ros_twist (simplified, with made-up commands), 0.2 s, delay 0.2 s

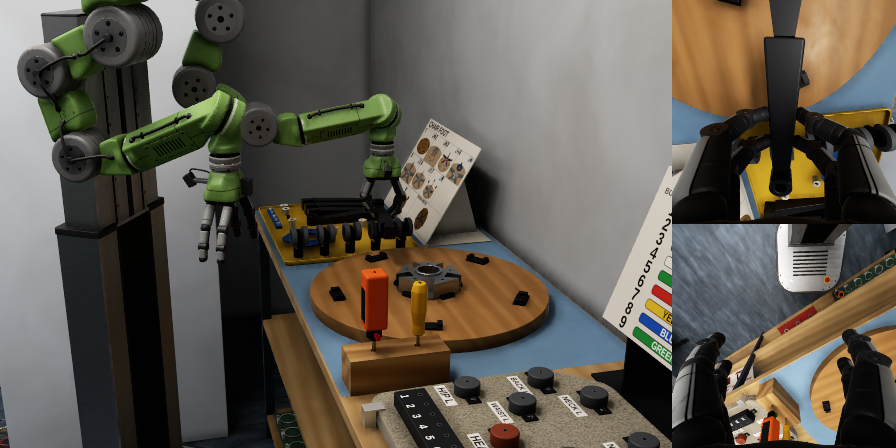R 267 -181 231, 0 0 -100, 0 100 0, 126, tips 18 -74 147, 18 74 147, -18 74 147, -18 -74 147. L 418 372 139, 1 -4 -100, -91 -41 1, 24, tips 18 18 146, 18 -22 146, -18 -21 146, -18 17 146. Base. Camera 966 -1565 782, -31 90 -32, 95 32 -1

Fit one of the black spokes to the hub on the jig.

right_twist: {linear: {x: 0.000, y: 0.000, z: 0.000}, angular: {x: 0.00, y: 0.00, z: 0.00}}
right_gripper: {position: 0.126}
right_thumb: {thumb_x: 0.000, thumb_y: 0.000, thumb_z: 0.000}
right_index: {index_x: 0.000, index_y: 0.000, index_z: 0.000}
right_middle: {middle_x: 0.000, middle_y: 0.000, middle_z: 0.000}
right_ring: {ring_x: 0.000, ring_y: 0.000, ring_z: 0.000}
left_twist: {linear: {x: 0.049, y: -0.121, z: -0.064}, angular: {x: -0.01, y: 0.02, z: 0.68}}
left_gripper: {position: 0.009}
left_thumb: {thumb_x: 0.000, thumb_y: 0.000, thumb_z: 0.000}
left_index: {index_x: 0.000, index_y: 0.000, index_z: 0.000}
left_middle: {middle_x: 0.000, middle_y: 0.000, middle_z: 0.000}
left_ring: {ring_x: 0.000, ring_y: 0.000, ring_z: 0.000}
cmd_vel: {linear: {x: 0.000, y: 0.000}, angular: {z: 0.00}}
